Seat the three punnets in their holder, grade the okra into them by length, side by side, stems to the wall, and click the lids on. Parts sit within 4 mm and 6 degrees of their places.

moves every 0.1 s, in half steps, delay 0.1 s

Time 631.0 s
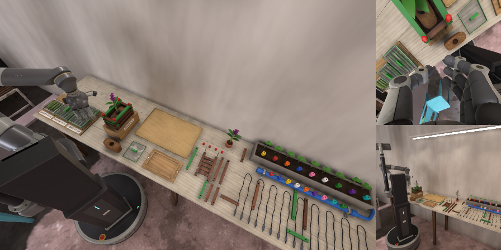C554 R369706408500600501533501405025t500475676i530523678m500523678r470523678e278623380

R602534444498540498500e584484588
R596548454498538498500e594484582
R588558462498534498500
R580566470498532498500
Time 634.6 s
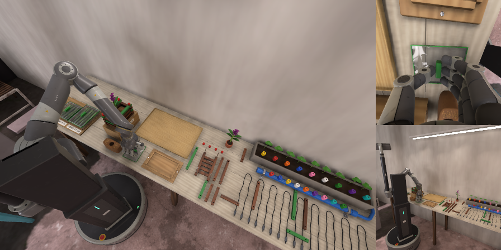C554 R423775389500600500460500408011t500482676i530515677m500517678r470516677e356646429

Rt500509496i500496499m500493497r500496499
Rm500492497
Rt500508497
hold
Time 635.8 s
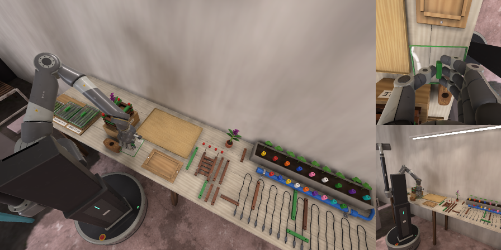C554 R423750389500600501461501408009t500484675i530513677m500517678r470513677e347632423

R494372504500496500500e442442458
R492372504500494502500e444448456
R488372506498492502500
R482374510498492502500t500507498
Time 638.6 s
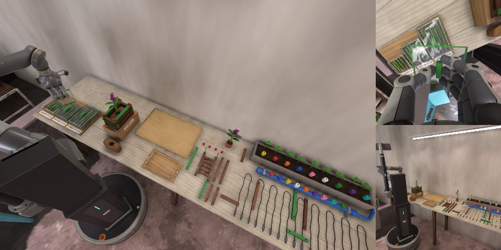C554 R306709451497600498559500419010t500484676i530513677m500516678r470513677e265632364

R400570554500476502500m500493498e486542522
R400570554500478502500t500505499e488546528
R400570554502478504500t500504499i500499500m500494498e492546530
R402568554502478504500e494550534
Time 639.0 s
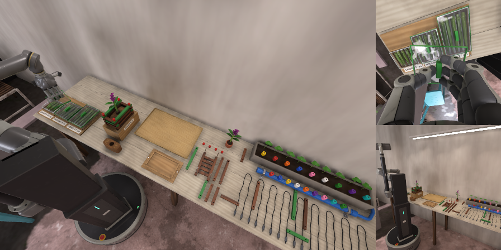C554 R285724462497600497572500431010t500484676i530513677m500517679r470513677e262641369

R402568554502478502500t500503499m500495498r500501500
R400570556500478502500i500500499
R400572554500478504500
R402572554502478504500t500502499i500501500
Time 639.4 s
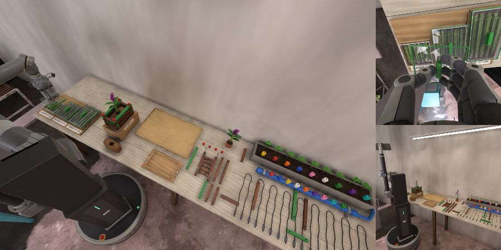C554 R263738474497600495583500444010t500483676i530513677m500517679r470514677e261652378

R408572548502478504500t500503499m500494498
R434576534500484502500i500499500
R462576520500492502500t500504499
R484560510
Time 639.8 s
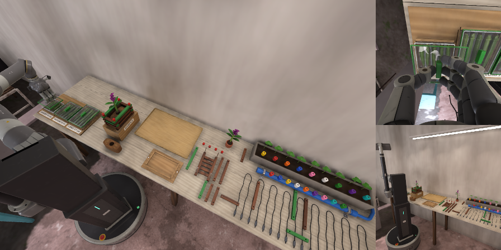C554 R246754482498600494590500456010t500483676i530513677m500517679r470514677e265665390

R494540502e498528498
R500520500e496518496
R500506500502500502500
Rt500503499
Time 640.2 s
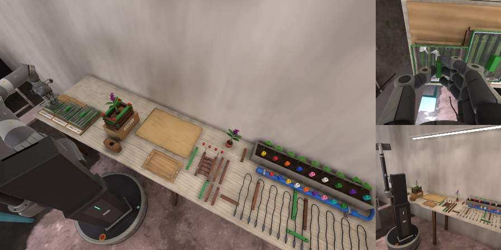C554 R245761483496600495590501456010t500483676i530513677m500517679r470514677e266672392

Ri500500501
R498502500498500500500m500495498
R496504504490500500500
R494506508484500498500t500502499i500500499
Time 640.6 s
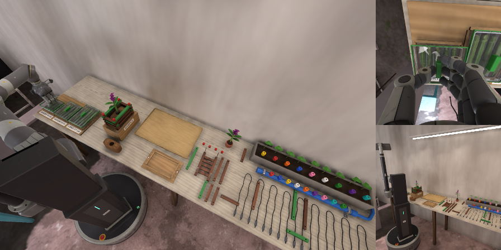C554 R244762483496600492590500456010t500483676i530514678m500517679r470514677e267672394

R498510508
R498512502
R494508496500500502500t500503499
R492502496t500504498m500494498
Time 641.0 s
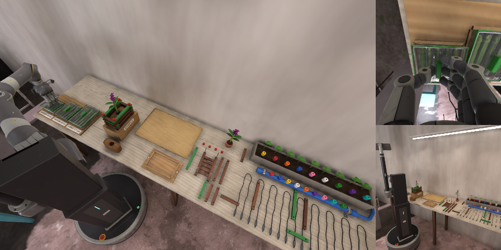C554 R244764484497599488590497456011t500483676i530514677m500517678r470514677e271674399

R494502498500500498500t500505498i500499500
R496504498502500496500r500499500
R496510498504500492500m500493498
R496512498506500490500t500505498
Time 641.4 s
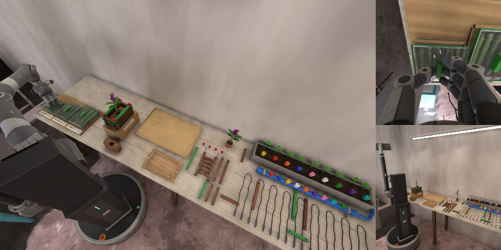C554 R243765483499599489590496456010t500483676i530513677m500517678r470514677e270675399

R498508500i500499500
Rt500504499m500493498
hold
hold
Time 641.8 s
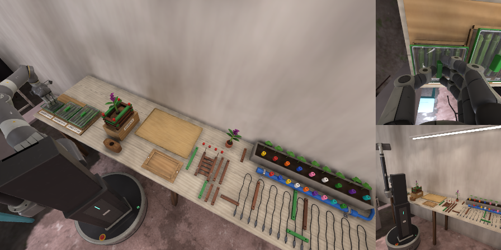C554 R243766483503600491590494456010t500484675i530514678m500518679r470514677e269676397

R498496500t500503499
R500490502t500502499
R506482504496500506500
R510476504492500512500m500494498
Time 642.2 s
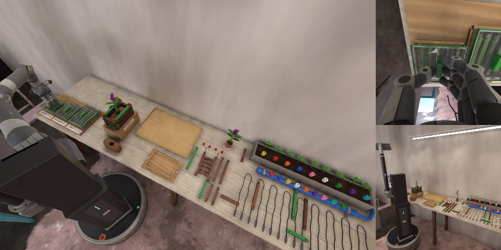C554 R243764483502600491590494456010t500484676i530513678m500517679r470514677e269676397

R508482504494500510500r500501500
Rm500494497
Rt500503499
hold
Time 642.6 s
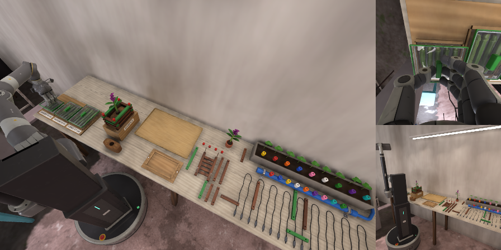C554 R244761484497599487590498456010t500483676i530513677m500517678r470514677e271673399

Rt500504499m500493498r500499500
hold
R504502498502502504500t500505499
R510504496506502508500
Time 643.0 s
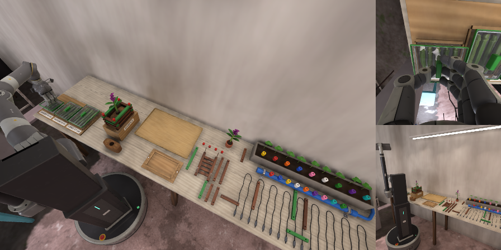C554 R244762484496599488590498456010t500483676i530513677m500516679r470514677e271673399

R512504496508500508500t500504499m500494498
R506508496t500503499
R498512498t500502499i500501500m500495498
R490508496m500496498r500501500
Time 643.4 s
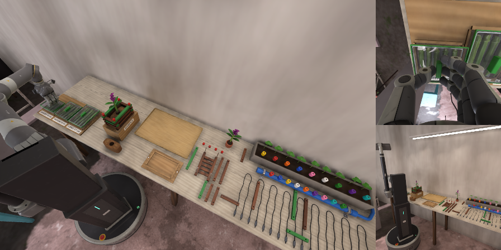C554 R245763483492599491590504456010t500483676i530513677m500517679r470514677e268671395

R488502496500500498500t500502499
R492502496502500496500
R498508498504500494500t500503499m500494498
R498510498504500492500t500504499i500499500r500499500
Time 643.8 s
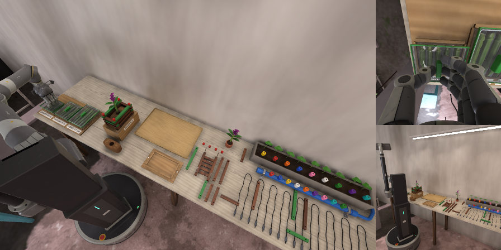C554 R244765483495600493590502456011t500483676i530514677m500517678r470515677e267673393

R498508498504500492500t500504498
hold
hold
R500512500m500493498
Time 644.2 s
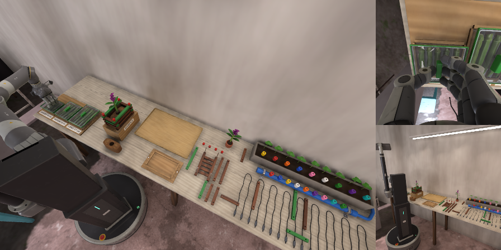C554 R244765483498600495590500456010t500484675i530514678m500517678r470514677e266674392

R500520500t500504499i500498500r500499500
R500522500t500505499i500498500
R500526500i500498500m500493498
R500526498t500507498m500495499
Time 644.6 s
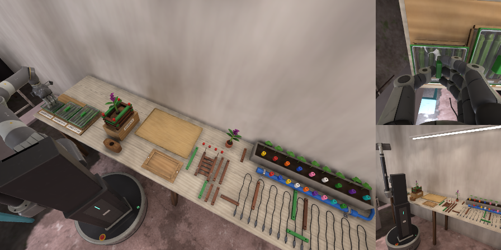C554 R243766483498600496590500456010t500484675i530513677m500516678r470513677e266675392

R500524498
R500514498t500506498
R500504498496500500500
R500494498
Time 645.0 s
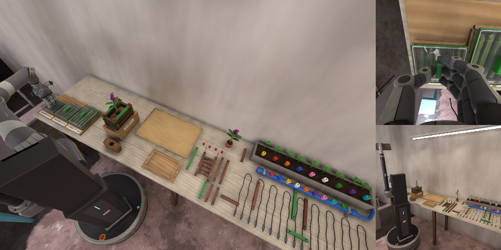C554 R243766483498600496590499456010t500484675i530513677m500517678r470513677e266675392

R500488498
R500488498t500505498i500499499
hold
R500498500t500504499
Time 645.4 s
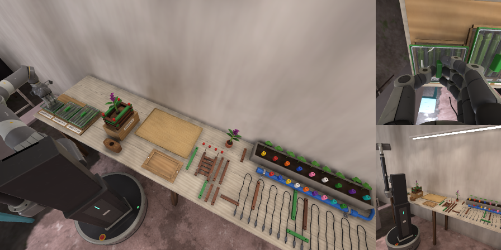C554 R243764482498600494590499456010t500484676i530513677m500517679r470513678e266674392

hold
hold
R500502500i500500501m500495498
R500508500t500503499m500496499r500501500
Rt500501500i500499500m500499500r500501500
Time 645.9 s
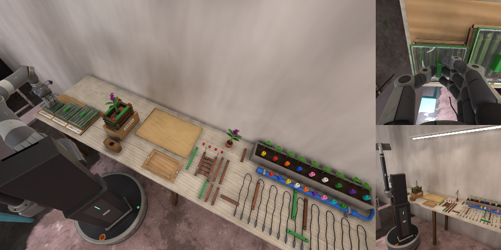C554 R243765483498600494590499456010t500484676i530514677m500517679r470514678e266674393

Rt500499500i500501499m500501500
Rt500498500i500502499m500502500r500502500
Rt500497500i500504500m500503500r500503500
R502500500t500496500i500505500m500504500r500505500
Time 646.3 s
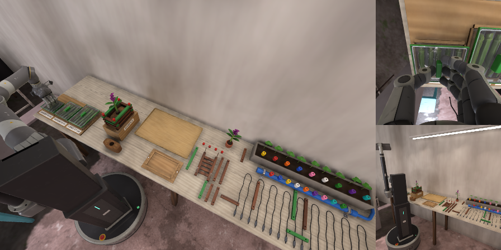C554 R243765482498600494590499456014t500482676i530515677m500519679r470515678e266674393

Rt500494499i500507500m500504499r500506500
Ri500505500m500502499
Rt500497500i500503501
hold
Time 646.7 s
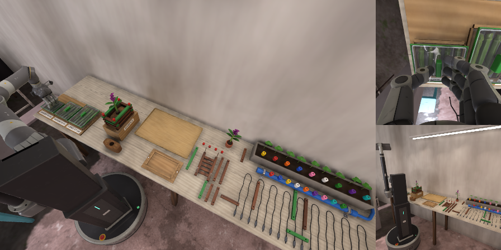C554 R244765482498600494590499456022t500477676i530521677m500522678r470520678e266674393

R500498500
R500484500
R500464500t500496500i500504500m500504500r500505500
R502440496t500489500i500511500m500511500r500512500
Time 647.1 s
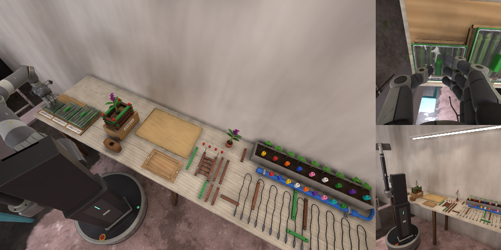C554 R244763483498600494590499456024t500476676i530522678m500522678r470522678e266673392

R508422486
R524416464e478444452
R540418442
R542432436
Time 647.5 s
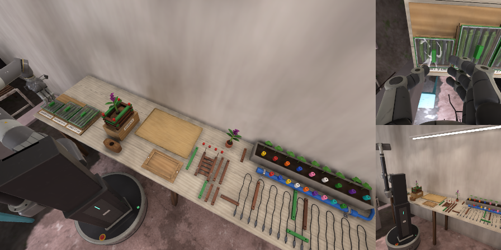C554 R247746477498600495590500456044t500466676i530533678m500533678r470533678e263663386

R540446442
R530464458
R520476472
R510490486
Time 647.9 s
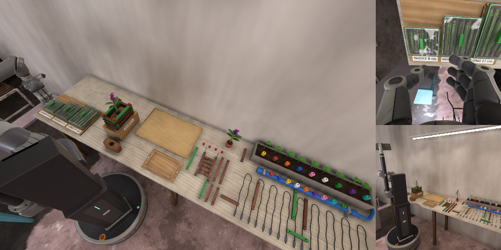C554 R255735466497600495590500456045t500465676i530533678m500533678r470533678e259652373

hold
hold
hold
R492508512t500505500i500496500m500495500r500497500
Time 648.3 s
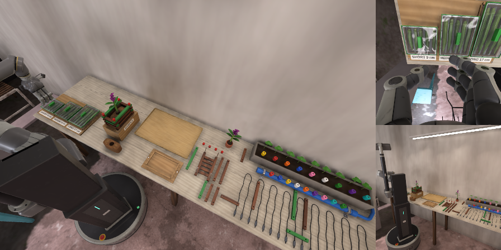C554 R256735465498600494590499456045t500465676i530533678m500533678r470533678e259650371

R484520526502500498500i500490500m500494500r500490500
R472534544504500498500t500505500i500495500m500494500
R462546554506498500500t500505500i500495500m500494500r500496500
R460558560506498500500t500505500i500497500m500495500r500497500
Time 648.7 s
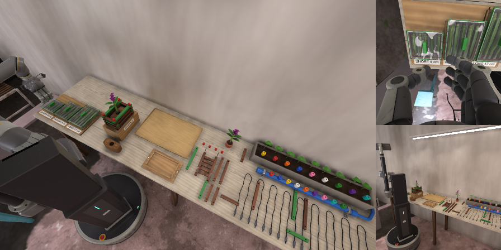C554 R250741474500600497590499456033t500470676i530526678m500527678r470525678e261657379

R462568558506500500500t500502499i500498500m500499499r500499500
R474572540506500500500t500506498i500496499m500497499r500496499e508564534
R486570520t500502500i500499500m500498500r500500501
R494560506t500505499i500498500m500497500r500499500
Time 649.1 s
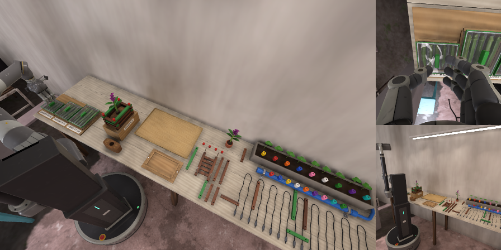C554 R244755482501600499590499457026t500475675i530523678m500523678r470523677e263667387

R500550502t500507498i500496499m500495499r500497499
R502538500t500499501i500501500m500501500r500499500
R500526500i500501500r500501500
Ri500502501r500502501
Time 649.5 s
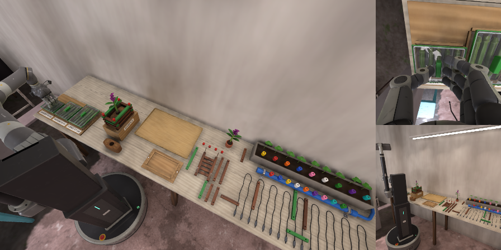C554 R244766483500600500590500457022t500477675i530522677m500522678r470522678e263675389

R500504500
hold
Rt500504500i500496500m500497500r500496500
Rt500505500i500495500m500496500r500495500
Ri500495500m500496500r500495500
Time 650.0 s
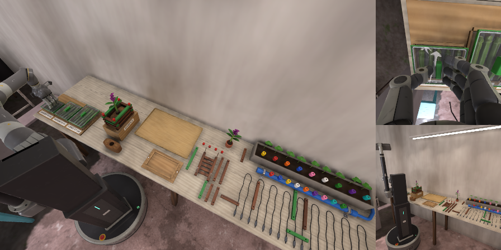C554 R244766483500600500590500457020t500477676i530520678m500521678r470520678e263675388

Rt500505500i500495500m500496500r500495500
Rt500505500i500495500m500496500r500495500
Rm500496500
Rt500502499i500499499m500499500r500499499
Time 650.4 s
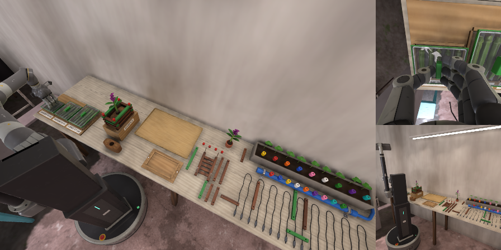C554 R244766483500600500590500457013t500482676i530515678m500517678r470515678e263675388

Rt500506498i500498499m500497499r500498499
Rt500508496i500497498m500496498r500497498
Rr500497499
Rt500508497i500497499m500495498r500496499
Rt500508497m500494498
Rt500509497i500497500m500493498r500496499
R500498500
R498496500498500496500t500508497
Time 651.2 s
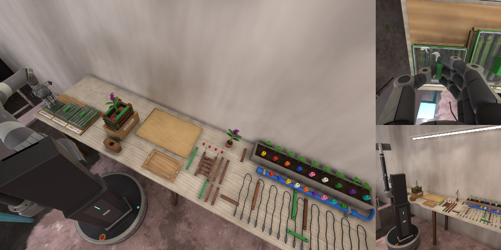C554 R244766483500600500590500457010t500484675i530511677m500517678r470513677e263675388

R498496502498500494500t500507497i500499499
R498496502498500494500t500506498m500494498r500497499
R496494502496500494500t500505498
R496494502496500494500i500499500r500498499
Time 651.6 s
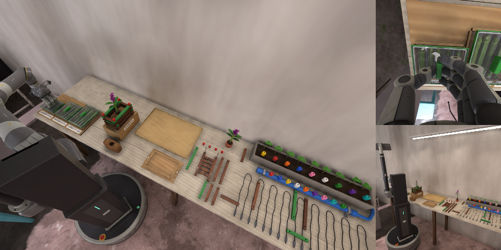C554 R243765483504600498590496457010t500484675i530512677m500517678r470513677e264676390

R496496502496500494500
R498498500498500496500m500495498
Rt500505498
R500498500
